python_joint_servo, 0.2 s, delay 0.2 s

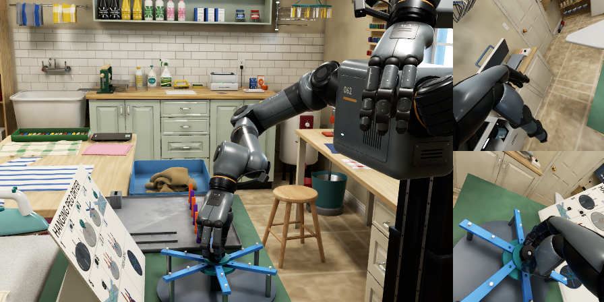R joints 39 53 -66 124 36 -54 35, 470 -19 97, -2 0 -100, 67 74 -1, 29, tips 10 24 123, 25 68 125, 6 71 125, -14 43 56. L joints 69 147 -38 144 108 -79 71, 362 397 481, -1 0 -100, -73 -69 0, 96, tips 17 13 122, 29 -106 123, 6 -107 125, -18 -107 121. Torso joints 803. Base. Camera 808 1005 605, -31 -92 -24, -95 32 2
right.servo_j([0.675, 0.920, -1.157, 2.160, 0.631, -0.940, 0.604])
right.gripper.move(0.029)
right.move_thumb(0.010, 0.024, 0.123)
right.move_index(0.025, 0.068, 0.125)
right.move_middle(0.006, 0.071, 0.125)
right.move_ring(-0.014, 0.043, 0.056)
left.servo_j([1.205, 2.559, -0.658, 2.513, 1.885, -1.375, 1.246])
left.gripper.move(0.096)
left.move_thumb(0.017, 0.013, 0.122)
left.move_index(0.029, -0.106, 0.123)
left.move_middle(0.006, -0.107, 0.125)
left.move_ring(-0.018, -0.107, 0.121)
torso.move(0.803)
base.move(0.000, 0.000, 0.000)

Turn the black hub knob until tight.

right.servo_j([0.674, 0.921, -1.154, 2.165, 0.628, -0.950, 0.614])
right.gripper.move(0.039)
right.move_thumb(0.012, 0.017, 0.123)
right.move_index(0.026, 0.075, 0.125)
right.move_middle(0.006, 0.077, 0.125)
right.move_ring(-0.014, 0.042, 0.058)
